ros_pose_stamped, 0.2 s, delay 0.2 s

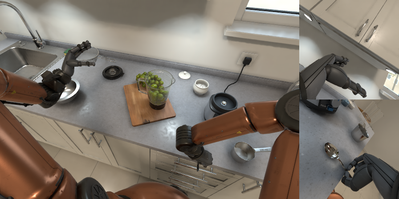R 330 -113 -1, -1 9 -100, 11 -99 -9, 0, tips 15 29 90, 16 45 91, 6 37 55, -8 36 49. L 463 383 351, 57 -81 13, -74 -58 -34, 81, tips 13 10 103, 18 -89 104, 3 -89 105, -11 -90 102. Camera 55 23 659, 63 19 -76, 29 -96 0
right_pose: {position: {x: 0.3302, y: -0.1130, z: -0.0013}, orientation: {x: -0.997, y: -0.058, z: 0.004, w: 0.044}}
right_gripper: {position: 0.0000}
right_thumb: {thumb_x: 0.0149, thumb_y: 0.0287, thumb_z: 0.0905}
right_index: {index_x: 0.0158, index_y: 0.0453, index_z: 0.0914}
right_middle: {middle_x: 0.0057, middle_y: 0.0373, middle_z: 0.0550}
right_ring: {ring_x: -0.0084, ring_y: 0.0364, ring_z: 0.0488}
left_pose: {position: {x: 0.4628, y: 0.3832, z: 0.3507}, orientation: {x: 0.523, y: -0.399, z: 0.719, w: 0.225}}
left_gripper: {position: 0.0806}
left_thumb: {thumb_x: 0.0126, thumb_y: 0.0103, thumb_z: 0.1033}
left_index: {index_x: 0.0178, index_y: -0.0890, index_z: 0.1043}
left_middle: {middle_x: 0.0033, middle_y: -0.0895, middle_z: 0.1053}
left_ring: {ring_x: -0.0106, ring_y: -0.0901, ring_z: 0.1021}

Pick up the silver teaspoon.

right_gripper: {position: 0.0179}
right_thumb: {thumb_x: 0.0139, thumb_y: 0.0184, thumb_z: 0.0904}
right_index: {index_x: 0.0138, index_y: 0.0603, index_z: 0.0913}
right_middle: {middle_x: 0.0058, middle_y: 0.0373, middle_z: 0.0600}
right_ring: {ring_x: -0.0084, ring_y: 0.0339, ring_z: 0.0548}
left_pose: {position: {x: 0.4628, y: 0.3831, z: 0.3507}, orientation: {x: 0.523, y: -0.399, z: 0.719, w: 0.224}}
